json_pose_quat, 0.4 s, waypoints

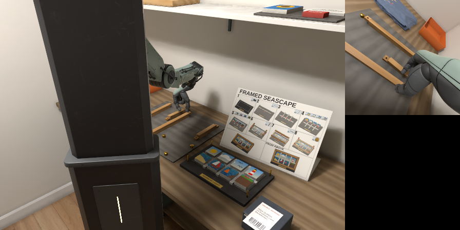R 629 -277 65, -15 -14 -98, 71 67 -20, 23, tips 19 27 149, 20 86 150, 8 52 90, -13 48 80. Base. Camera -776 -137 782, 88 -5 -47, -7 -100 -3
{"arm": {"position": [0.629, -0.277, 0.065], "rotation": [0.038, -0.395, -0.913, 0.096], "gripper": 0.023, "thumb": [0.019, 0.027, 0.149], "index": [0.020, 0.086, 0.150], "middle": [0.008, 0.052, 0.090], "ring": [-0.013, 0.048, 0.080]}, "base": [0.000, 0.000, 0.000]}

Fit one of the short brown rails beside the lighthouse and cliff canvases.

{"arm": {"position": [0.660, -0.248, 0.084], "rotation": [-0.001, -0.401, -0.916, 0.005], "gripper": 0.017, "thumb": [0.020, 0.033, 0.148], "index": [0.020, 0.082, 0.149], "middle": [0.007, 0.053, 0.089], "ring": [-0.013, 0.049, 0.079]}}
